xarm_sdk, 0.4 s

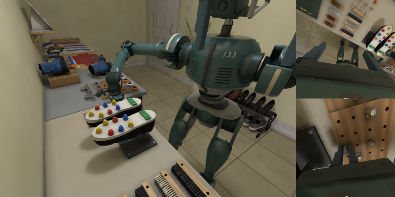R 352 -378 32, 0 1 -100, -26 -96 -1, 16. L 470 151 481, 0 0 -100, 0 -100 0, 110. Base. Camera 728 203 527, -63 -58 -52, -68 74 1
right.set_servo_cartesian([352.1, -377.5, 31.6, -179.6, 0.2, -15.3])
right.set_gripper_position(126)
left.set_servo_cartesian([470.4, 151.5, 481.4, -180.0, 0.0, 0.0])
left.set_gripper_position(850)
base.move(0.0, 0.0, 0.0)

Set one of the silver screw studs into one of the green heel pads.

right.set_servo_cartesian([352.2, -377.5, 48.2, -179.5, 0.2, -15.1])
right.set_gripper_position(0)
